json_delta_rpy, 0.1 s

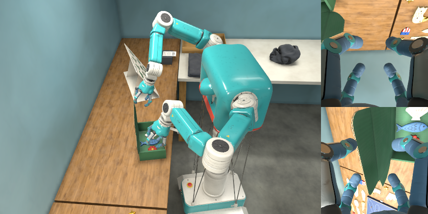R 477 -68 1147, 39 -1 -92, -57 78 -25, 65, tips 0 -39 123, 39 0 123, 0 39 123, -39 0 123. L 438 254 1167, 42 0 -91, -52 81 -25, 46, tips 0 29 123, 30 0 123, 0 -30 123, -30 0 123. Base. Camera 462 1056 2102, -6 -74 -67, -99 11 -4

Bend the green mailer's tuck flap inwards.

{"right": {"position": {"x": 13.9, "y": 0.9, "z": -2.0}, "rotation": {"roll": -0.2, "pitch": 2.6, "yaw": 0.7}, "grip": 0.52}}
